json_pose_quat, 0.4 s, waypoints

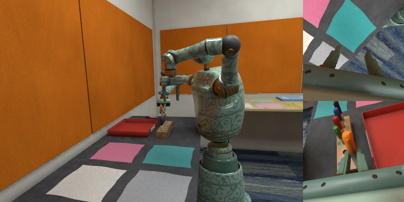R 371 -237 133, 31 72 -63, 92 -40 0, 16. L 431 274 320, -1 -2 -100, -100 0 1, 60. Base. Camera 707 1296 493, -16 -97 -17, -98 17 -5
{"right": {"position": [0.371, -0.237, 0.133], "rotation": [0.239, -0.754, -0.495, -0.360], "gripper": 0.016}, "left": {"position": [0.431, 0.274, 0.320], "rotation": [0.007, 0.708, -0.706, 0.004], "gripper": 0.060}, "base": [0.000, 0.000, 0.000]}

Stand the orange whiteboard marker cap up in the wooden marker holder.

{"right": {"position": [0.357, -0.193, 0.131], "rotation": [0.323, -0.674, -0.515, -0.420], "gripper": 0.000}}
